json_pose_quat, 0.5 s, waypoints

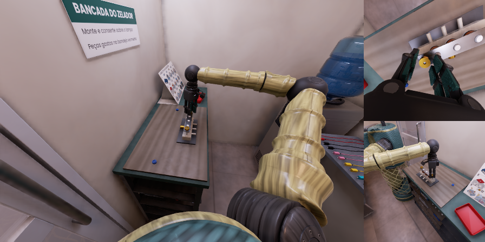R 637 -464 117, 1 1 -100, -11 99 1, 37. Head -34 38. Camera 122 -49 545, 65 -44 -62, -56 -83 0
{"arm": {"position": [0.637, -0.464, 0.117], "rotation": [0.004, -0.053, 0.999, 0.005], "gripper": 0.037}, "head": [-0.595, 0.662]}

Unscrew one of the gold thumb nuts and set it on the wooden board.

{"arm": {"position": [0.637, -0.463, 0.116], "rotation": [0.002, 0.448, 0.894, 0.005]}, "head": [-0.594, 0.662]}
